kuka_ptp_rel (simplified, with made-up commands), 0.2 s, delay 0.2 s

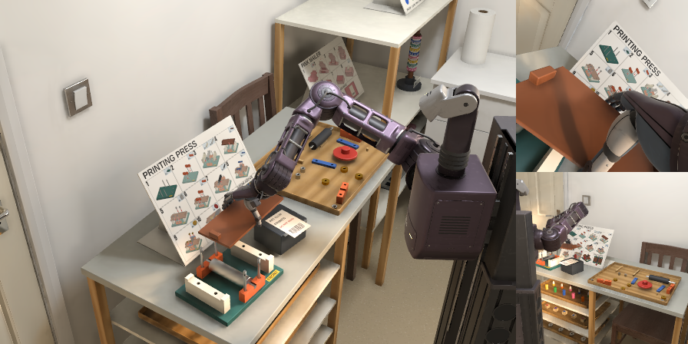R joints 116 27 -128 104 68 -74 115, 554 -132 150, 4 -3 -100, 82 -56 5, 81, tips 13 -20 98, 18 99 98, 4 99 99, -11 100 97, -24 92 83. Torso joints 579. Base. Camera 459 1167 1153, 3 -84 -55, -100 -4 0

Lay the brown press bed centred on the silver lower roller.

PTP_REL {A1 -2.74, A2 -7.61, A3 -0.43, A4 -7.19, A5 2.16, A6 0.83, A7 0.93}
SET_torso({t1 -1.0})
